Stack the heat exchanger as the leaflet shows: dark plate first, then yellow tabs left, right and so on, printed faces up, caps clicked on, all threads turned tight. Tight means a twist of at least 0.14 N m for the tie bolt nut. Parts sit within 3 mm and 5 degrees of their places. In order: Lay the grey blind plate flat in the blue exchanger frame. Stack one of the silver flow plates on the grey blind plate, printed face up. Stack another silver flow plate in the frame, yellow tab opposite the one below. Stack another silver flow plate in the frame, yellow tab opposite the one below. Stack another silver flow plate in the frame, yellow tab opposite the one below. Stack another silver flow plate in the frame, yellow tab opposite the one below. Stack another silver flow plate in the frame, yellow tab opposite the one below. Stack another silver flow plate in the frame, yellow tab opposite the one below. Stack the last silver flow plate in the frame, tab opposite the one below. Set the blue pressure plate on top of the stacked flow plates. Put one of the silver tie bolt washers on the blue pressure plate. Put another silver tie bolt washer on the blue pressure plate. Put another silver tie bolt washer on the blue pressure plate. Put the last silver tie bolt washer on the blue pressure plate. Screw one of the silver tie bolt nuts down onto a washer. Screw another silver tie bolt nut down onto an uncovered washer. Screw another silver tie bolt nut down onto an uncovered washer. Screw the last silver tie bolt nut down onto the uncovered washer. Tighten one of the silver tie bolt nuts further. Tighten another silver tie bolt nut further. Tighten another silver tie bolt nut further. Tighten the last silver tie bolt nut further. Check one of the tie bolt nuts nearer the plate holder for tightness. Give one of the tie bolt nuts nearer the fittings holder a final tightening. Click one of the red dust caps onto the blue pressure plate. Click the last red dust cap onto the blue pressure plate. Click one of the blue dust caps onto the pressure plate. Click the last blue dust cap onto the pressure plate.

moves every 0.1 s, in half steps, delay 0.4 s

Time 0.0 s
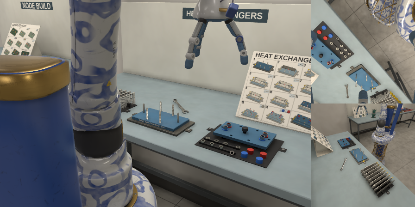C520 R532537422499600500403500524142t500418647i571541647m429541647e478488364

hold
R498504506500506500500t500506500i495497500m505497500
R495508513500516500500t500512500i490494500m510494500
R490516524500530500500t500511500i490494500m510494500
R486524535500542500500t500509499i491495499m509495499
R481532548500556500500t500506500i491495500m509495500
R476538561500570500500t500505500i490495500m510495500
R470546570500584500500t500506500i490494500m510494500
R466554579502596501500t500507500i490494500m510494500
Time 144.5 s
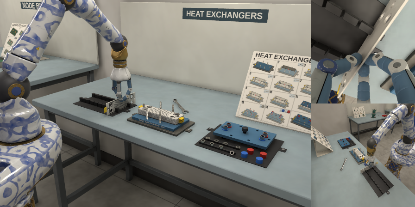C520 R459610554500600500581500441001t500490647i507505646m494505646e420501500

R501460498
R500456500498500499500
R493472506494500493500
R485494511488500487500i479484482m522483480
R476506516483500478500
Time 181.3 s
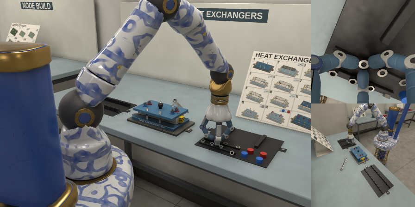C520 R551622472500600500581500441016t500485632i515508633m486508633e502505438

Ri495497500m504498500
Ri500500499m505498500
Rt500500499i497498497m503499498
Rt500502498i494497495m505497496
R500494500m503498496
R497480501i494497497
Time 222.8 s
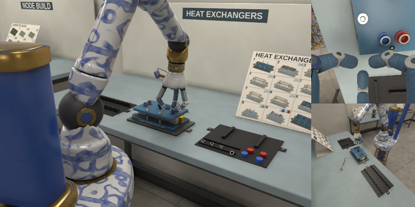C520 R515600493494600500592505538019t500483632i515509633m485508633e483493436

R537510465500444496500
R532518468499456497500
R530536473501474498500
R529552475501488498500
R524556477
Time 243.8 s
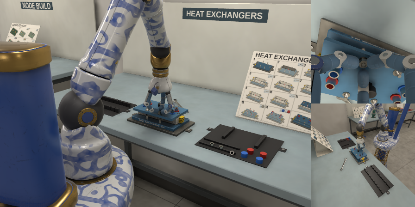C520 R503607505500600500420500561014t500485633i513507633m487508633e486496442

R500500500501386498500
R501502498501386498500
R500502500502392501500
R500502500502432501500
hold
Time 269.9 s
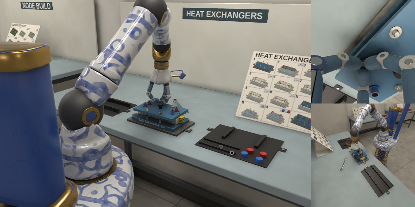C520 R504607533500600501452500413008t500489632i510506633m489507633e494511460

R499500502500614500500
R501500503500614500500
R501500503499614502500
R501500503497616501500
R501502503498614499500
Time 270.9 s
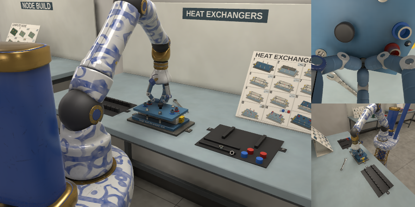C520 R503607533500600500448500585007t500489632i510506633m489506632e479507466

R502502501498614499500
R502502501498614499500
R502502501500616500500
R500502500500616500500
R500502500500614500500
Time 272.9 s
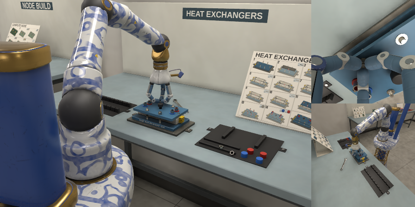C520 R503607533500600500477500403007t500489632i510506633m490506633e453511478

R500500500500466500500t500498500i501501500m498500500
R500498500500442500500t500497500i502501500m497501500
R500498500500416500500t500497500i503502500
R500498500500396500500
R501498498500388500500
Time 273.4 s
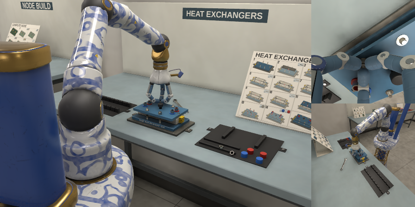C520 R503607533500600500484500401008t500488632i511506633m490506632e454511478

R503498499500384500500
R500498500500384500500
R500498500500384500500
R500498500500384500500
R503500499500386500500
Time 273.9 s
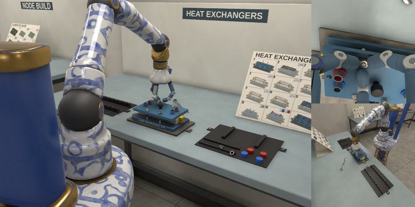C520 R503607533500600500565500424015t500485632i514508633m487507632e459509475

R502500501500384500500
R500500500500384500500
R500498500500386500500
R500498500500386500500
R500500500500384500500
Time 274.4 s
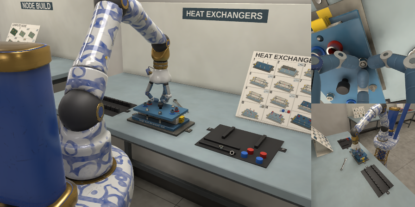C520 R503607533500600500598500521015t500485632i514508633m487507632e466507471

R500500500500384500500
R500500500500386500500
R500500500500386500500
R500500500500386500500
R500500500500384500500
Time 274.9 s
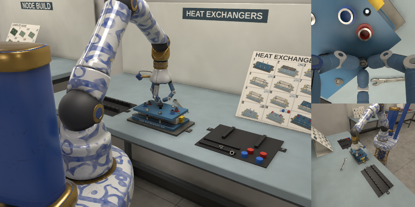C520 R503607533500600500528500596015t500485632i514508633m487507632e473506468

R501500498502384501500
R501500498502386501500
R500500500501386498500
R500500500501386498500
R500500500500384500500
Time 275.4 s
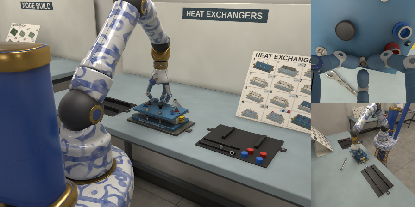C520 R503607533500600500429500570015t500485632i514508633m487507632e480507465

R502500501502384501500
R500500500502386501500
R500502500501386498500
R500502500503384499500
R500502500502392501500
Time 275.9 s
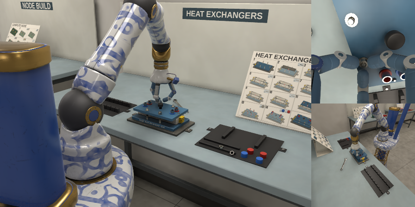C520 R504607533500600500404500471015t500485632i514508633m487507632e487508462

R500500500500434500500
R500500500500476500500
R500500500500496500500
hold
hold
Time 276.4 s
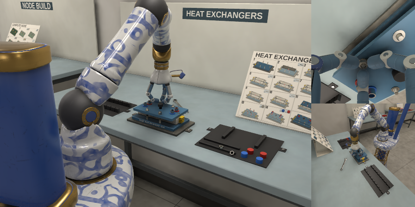C520 R504607533500600500473500404015t500485632i514508633m487507632e495512460

R500500500500504500500t500502500i498499500m502499500
R500500500500506500500t500505500i496497500m504498500
R500500500500508500500t500505500i496497500
R500500500500514500500t500505500i495497500m502499500
R501500498500536500500t500504500i495498500m499500500
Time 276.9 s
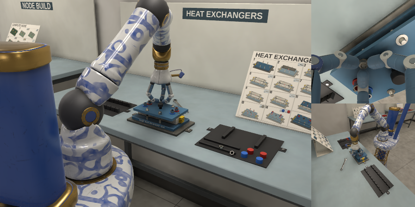C520 R504607533500600500477500403015t500485632i514508633m487507632e496512460

R500502500500560500500t500501499i497499498m503498498
R498502499500586500500t500503496i495497495m507496495
R498502499497604501500t500502497i496497496m507497496
R499502502497612501500t500503497i495497496
R499500502500614500500t500504497m507497496
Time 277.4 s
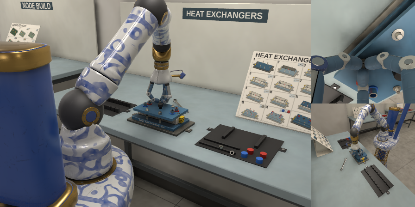C520 R504607533500600500457500410007t500490633i509506634m488507633e495511460

R500500500500614500500t500505497i493496495m507496495
R500500500497616501500i492496494m508496495
R499502502497614501500t500506496m508496494
R499502502500614500500i491495493
R499502502500616500500
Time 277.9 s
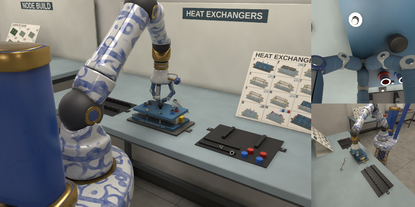C520 R504607533500600500403500474007t500489632i510506633m489506633e488508462

R499502502497614501500
R501502503497614501500
R501502503500614500500
R501502503500616500500
R502502501500614500500
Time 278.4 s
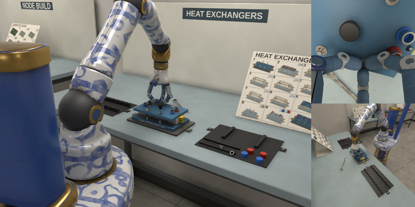C520 R503607533500600500439500579007t500489632i511506633m489506632e481507465

R502502501500614500500
R502502501500616500500
R502502501500614500500
R502502501500614500500
R502502501500616500500
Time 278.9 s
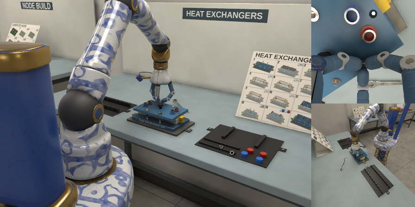C520 R503607533500600500539500592007t500489632i511505633m489506632e474506468

R502502501499614502500
R503502499499614502500
R503502499498616499500
R501500498498614499500
R501500498500614500500
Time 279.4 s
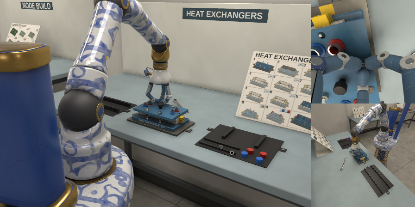C520 R503607533500600500598500521007t500489632i510505633m489506632e466507471

R501500498500614500500
R501500498500616500500
R501500498500616500500
R501500498500606500500
R501500498500568500500
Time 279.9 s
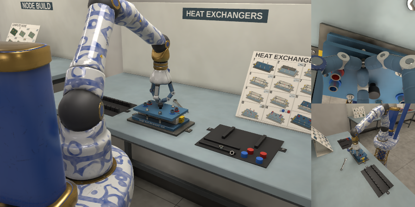C520 R503607533500600500557500418007t500489632i510505633m489506632e460509475

hold
hold
hold
R499500497498496499500t500503498i496497497m504498498
R499500497498488499500t500499500i499500500m501500500
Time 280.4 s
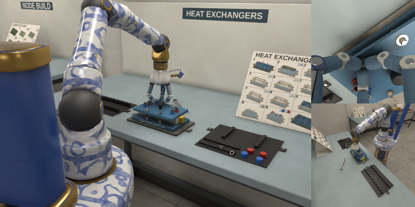C520 R503607533500600501477501403007t500489632i510505633m489506632e453511478

R498498499500466500500i501501500m499501500
R500498500500440500500t500498500i502501500m498501500
R500498500500414500500t500498500i503502500m497502500
R500498500500394500500t500497500m498501500
R501498498500384500500
R500498500500384500500
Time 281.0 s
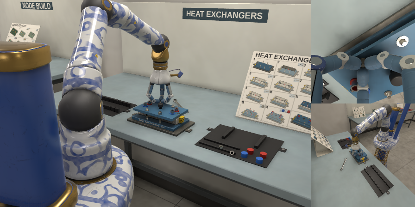C520 R503607533500600500488500401008t500488633i511505633m489506632e454511478

R500498500500384500500
R500498500501384498500
R503498499501382498500
R501500498500382500500
R500500500500384500500
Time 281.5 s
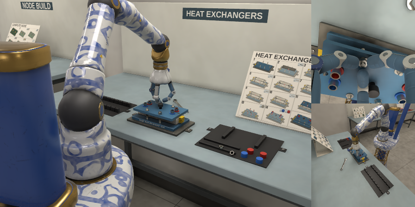C520 R503607533500600500574500433015t500485633i513507633m487507632e460508474

R500500500500384500500
R500500500500384500500
R502500501501384498500
R502500501501382498500
R500500500500384500500
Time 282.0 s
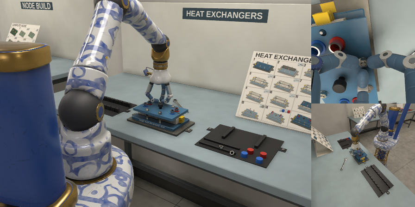C520 R503607533501600501594499534015t500484633i514507633m487507632e467506471

R500500500500384500500
R501502498500384500500
R501502498501382498500
R500502500501392498500
R500502500500432500500
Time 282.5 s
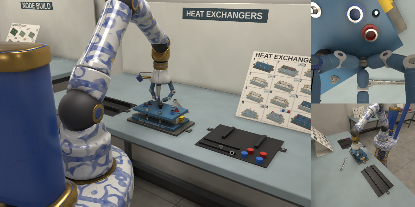C520 R503607533500600501514499599014t500485633i514507633m487507632e475506467

hold
R500500500500496500500
hold
hold
R500498500500502500500t500503500i497499500m502499500
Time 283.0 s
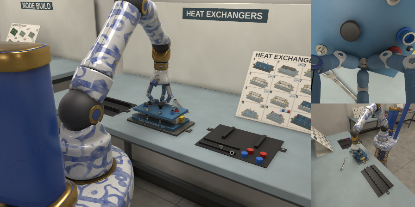C520 R504607533500600501430499572014t500485633i513507633m487507632e481507465

R500498500500506500500t500505500i496498500m504498500
R500500500500510500500t500505500i495498500
R500500500500516500500t500505500i496497500m504498500
R500500500500534500500t500502500i500500499m500501500
R500502500500558500500t500503497i495497496m504498496
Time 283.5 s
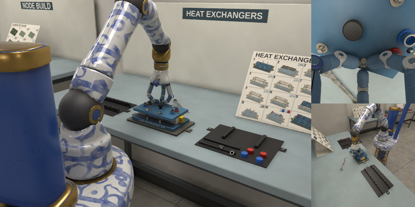C520 R504607533500600501427499569012t500486633i512507633m488507632e481507465

R499502502500586500500t500505495i491495493m508495493
R499502502499606502500t500508494i488493491m511493491
R500500500499616502500
R500500500500618500500m512495492
R500500500500618500500
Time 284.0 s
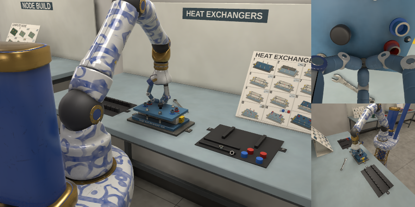C520 R504607533500600501455499589008t500489633i511506633m489506633e479506466

R502500501499618502500
R502500501499618502500
R500500500500614500500
R500500500500596500500
R500500500500576500500
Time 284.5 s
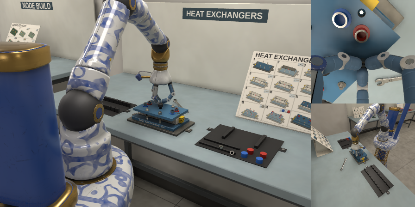C520 R503607533500600501556499583007t500489633i510506633m489505633e472506469

R502500501500566500500t500507495i491494493m510496493
R502500501500564500500t500506496i492495495m509497495
R500500500500564500500
R500500500500562500500t500507495i491495493m510497493
R500500500500562500500t500506495i492496494m509497494
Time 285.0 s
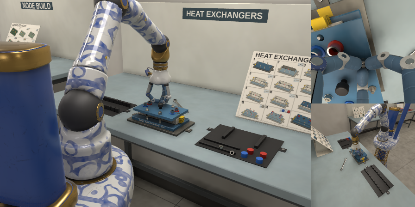C520 R503607533500600501600500508007t500489633i510506633m489505633e466507472

R500500500500564500500
R501500498500564500500
R501500498500564500500
R500500500500562500500i490496494
R502500501500560500500
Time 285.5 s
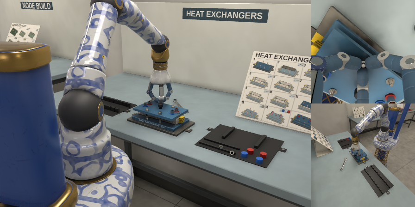C520 R503607533501600500588500452007t500489633i511506633m489505633e462508474

R502500501500546500500i490496494m508496494
R501500498500530500500m508495493
R501500498500522500500t500508494i488496492m509493492
R501500498500522500500i487496491m510492491
R501500498500522500500t500509494i486497491
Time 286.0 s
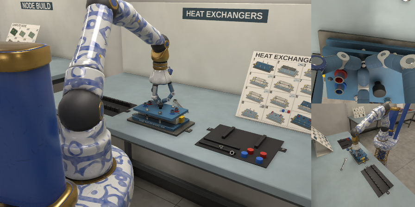C520 R503607533501600500548500412009t500488633i512505633m490507633e458509476

R500500500500492500500m510491491
hold
hold
hold
hold
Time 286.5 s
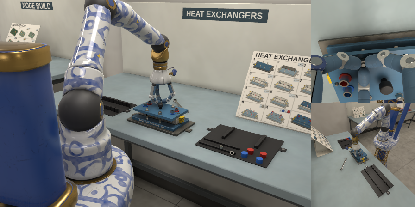C520 R503607533501600500530500405009t500488633i512505633m490507633e456510476

R500498500t500505497i493498496m506495496
R500492500t500501500i499500500m501500500
R500478500t500499500i501500500m499500500
R501464498500498500500t500498500i502501500m498501500
R506472490500490500500t500493500i505503500m495503500
R513490479500478500500t500495500m496502500
R523496468500464500500
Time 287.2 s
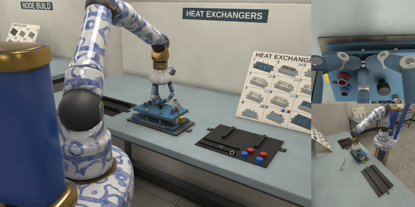C520 R503607533500600500537500407009t500488633i511506634m489507634e457510476

R532494457500450500500i501501499
R540492443498436499500
R550492429498422499500m500500499
R558494418498406499500
R567496408498396499500
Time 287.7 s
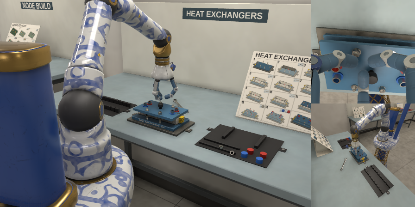C520 R506602529501600500552500414018t500483633i515508633m485509633e459506472

R569498402498390499500
R570502401498388499500
R569504402498386499500
R569504402497386501500
R567504406497392501500
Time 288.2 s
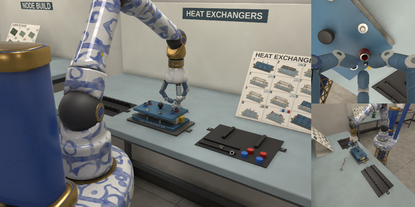C520 R519600509501600500597499474019t500483633i515508632m485509632e468499460

R563502413498400499500
R553502426500414500500
R545504436500426500500
R538510446498442499500
R533516455499456497500
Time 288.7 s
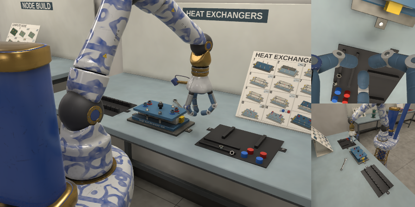C520 R538601483500600500571500570019t500483633i515508632m485509632e480496447

R526536463500474500500
R522552466500488500500
R519554473
R515546478
R508528486
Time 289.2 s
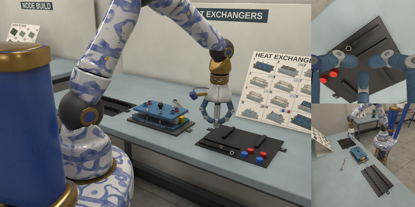C520 R549603466500600500517500599019t500483633i515508632m485509632e487496439

R504512495
R500502500
hold
hold
hold
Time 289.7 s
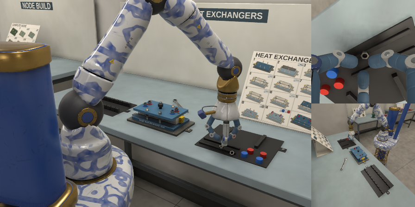C520 R554615460500600501511499599019t500483633i515508632m485509632e495501440

R495512502498496499500
R492524503498494499500
R495526502
R497520501
R498512499
hold
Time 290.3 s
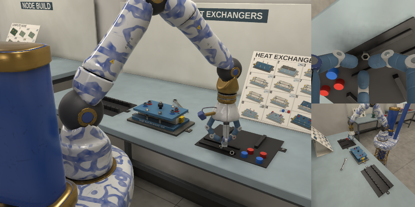C520 R553617460500600500510500599019t500483633i515508632m485509632e496501440

hold
hold
Rt500506499i496498500m504497500
hold
Ri496498500
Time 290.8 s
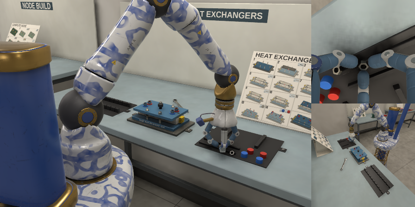C520 R553621460500600500509500600019t500483633i515508632m485509632e497503441

Rt500504500i496498500m504498500
Rt500499500i498499500m500500501
Rt500501499i497499498m503499498
Rt500502498i496498496m505497496
Rt500503498
R500494500500498500500i496498498
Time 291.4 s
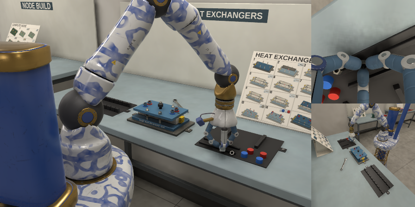C520 R553621460500600500509500600009t500489633i512506633m489506633e497503441

R499484502t500504498
R494472504500490500500
R490466509500478500500i495497497
R483454515500462500500
R477442521500450500500
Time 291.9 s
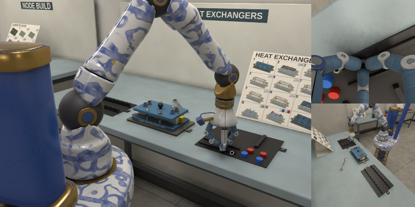C520 R553620460500600500508500600008t500488632i511506632m490506632e497503441

R465434529499436502500
R454434540499422502500
R437450557500408500500
R418476571502398501500
R407494582499392502500
